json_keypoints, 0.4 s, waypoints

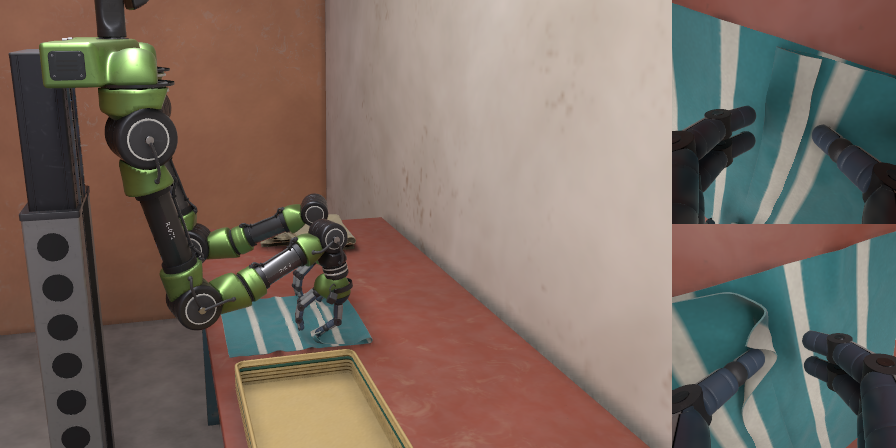R 443 -102 831, -46 9 -88, -87 15 47, 31, tips 0 -24 145, 12 23 147, -12 23 147. L 485 109 830, -37 -10 -92, 91 15 -38, 45, tips 0 32 146, 12 -31 147, -12 -31 147. Base. Camera 125 -1623 1539, 23 93 -28, 97 -24 0
{"right": {"points": [497.4, -113.2, 936.6, 464.5, -105.6, 818.7, 420.5, -98.1, 842.3], "thumb": [0.0, -24.3, 145.2], "index": [11.5, 23.2, 147.0], "middle": [-11.5, 23.4, 146.6]}, "left": {"points": [529.1, 120.2, 940.8, 514.8, 113.7, 817.5, 455.2, 103.9, 842.2], "thumb": [0.0, 31.7, 145.8], "index": [11.5, -30.6, 146.9], "middle": [-11.5, -30.6, 146.8]}, "base": [0.0, 0.0, 0.000]}

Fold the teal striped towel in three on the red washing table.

{"right": {"points": [473.2, -105.4, 936.1, 439.4, -97.4, 818.4, 395.3, -90.0, 842.6], "thumb": [0.0, -24.6, 145.2], "index": [11.5, 23.6, 146.4], "middle": [-11.5, 23.7, 146.7]}, "left": {"points": [529.3, 120.6, 940.1, 515.7, 114.2, 816.4, 454.2, 104.0, 842.0], "thumb": [0.0, 33.6, 146.4], "index": [11.5, -30.8, 146.9], "middle": [-11.5, -30.8, 146.8]}, "base": [0.2, 0.0, 0.000]}
